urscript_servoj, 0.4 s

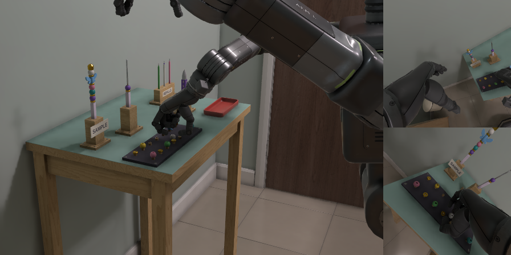R joints 91 44 -96 115 -135 70 -105, 510 -131 19, 0 0 -100, 99 10 0, 14, tips 17 26 106, 17 68 108, 7 44 74, -10 40 66, -21 39 59. L joints 131 24 -82 90 87 -96 66, 502 54 377, 0 0 -100, -100 0 0, 96, tips 15 12 123, 21 -106 124, 4 -106 125, -13 -107 122, -28 -104 102. Torso joints 204. Camera 155 1012 507, 24 -90 -36, -96 -26 1
servoj([1.5834, 0.7677, -1.6727, 2.0152, -2.3607, 1.2180, -1.8272]) # right
rq_move(217) # right
set_thumb([0.017, 0.026, 0.106]) # right
set_index([0.017, 0.068, 0.108]) # right
set_middle([0.007, 0.044, 0.074]) # right
set_ring([-0.010, 0.040, 0.066]) # right
set_little([-0.021, 0.039, 0.059]) # right
servoj([2.2935, 0.4120, -1.4371, 1.5729, 1.5196, -1.6833, 1.1557]) # left
rq_move(0) # left
set_thumb([0.015, 0.012, 0.123]) # left
set_index([0.021, -0.106, 0.124]) # left
set_middle([0.004, -0.106, 0.125]) # left
set_ring([-0.013, -0.107, 0.122]) # left
set_little([-0.028, -0.104, 0.102]) # left
set_torso([0.204])

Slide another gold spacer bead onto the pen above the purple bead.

servoj([1.5753, 0.7675, -1.6765, 2.0113, -2.3695, 1.2118, -1.8253]) # right
rq_move(220) # right
set_thumb([0.017, 0.027, 0.106]) # right
set_index([0.017, 0.067, 0.108]) # right
set_little([-0.021, 0.039, 0.060]) # right
